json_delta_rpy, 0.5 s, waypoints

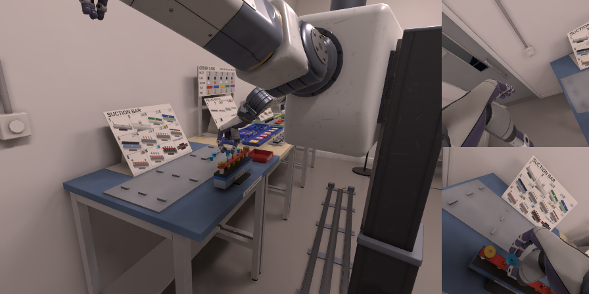R 423 -62 992, 4 -1 -100, 98 19 4, 20, tips 15 29 124, 24 63 125, 6 64 125, -10 41 61, -22 40 55. L 353 353 1378, 0 0 -100, -88 -48 0, 96, tips 15 12 123, 21 -106 124, 4 -106 125, -13 -107 122, -28 -104 102. Base. Camera -115 624 1257, 62 -74 -28, -77 -64 1

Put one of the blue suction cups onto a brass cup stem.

{"right": {"position": {"x": 0.6, "y": -0.3, "z": -11.7}, "rotation": {"roll": -0.1, "pitch": -0.4, "yaw": 0.2}, "grip": 0.05, "thumb": {"thumb_x": 0.0, "thumb_y": 3.2, "thumb_z": -0.7}, "index": {"index_x": -0.2, "index_y": -0.3, "index_z": -0.4}, "middle": {"middle_x": -0.1, "middle_y": -1.3, "middle_z": -0.2}, "ring": {"ring_x": -0.2, "ring_y": 0.2, "ring_z": -0.3}, "little": {"little_x": 0.3, "little_y": 0.0, "little_z": 0.1}}, "left": {"position": {"x": -0.1, "y": 0.0, "z": -0.3}, "rotation": {"roll": 0.2, "pitch": 0.0, "yaw": 0.0}}, "base": {"forward": 0.1, "left": -0.6, "turn_left": 0.0}}
